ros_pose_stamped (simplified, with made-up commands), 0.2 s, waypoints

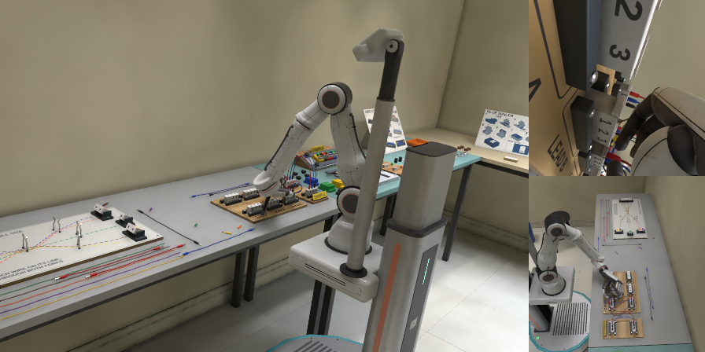R 470 -150 61, -18 -92 -36, 98 -19 0, 6, tips 24 47 155, 25 87 157, 9 61 103, -14 56 91, -30 55 83. Base. Camera -763 1511 785, 61 -73 -31, -74 -66 12
pose: {position: {x: 0.4701, y: -0.1499, z: 0.0606}, orientation: {x: 0.636, y: 0.525, z: -0.437, w: 0.360}}
gripper: {position: 0.0056}
thumb: {thumb_x: 0.0240, thumb_y: 0.0469, thumb_z: 0.1546}
index: {index_x: 0.0250, index_y: 0.0868, index_z: 0.1567}
middle: {middle_x: 0.0093, middle_y: 0.0609, middle_z: 0.1031}
ring: {ring_x: -0.0139, ring_y: 0.0563, ring_z: 0.0912}
little: {little_x: -0.0304, little_y: 0.0547, little_z: 0.0827}
base: {forward: 0.0000, left: 0.0000, turn_left: 0.000}

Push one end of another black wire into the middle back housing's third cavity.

pose: {position: {x: 0.4716, y: -0.1433, z: 0.0637}, orientation: {x: 0.636, y: 0.525, z: -0.437, w: 0.360}}
gripper: {position: 0.0055}
thumb: {thumb_x: 0.0242, thumb_y: 0.0471, thumb_z: 0.1546}
index: {index_x: 0.0249, index_y: 0.0864, index_z: 0.1570}
middle: {middle_x: 0.0083, middle_y: 0.0619, middle_z: 0.1053}
ring: {ring_x: -0.0140, ring_y: 0.0565, ring_z: 0.0930}
little: {little_x: -0.0303, little_y: 0.0556, little_z: 0.0844}
base: {forward: 0.0000, left: 0.0001, turn_left: 0.000}
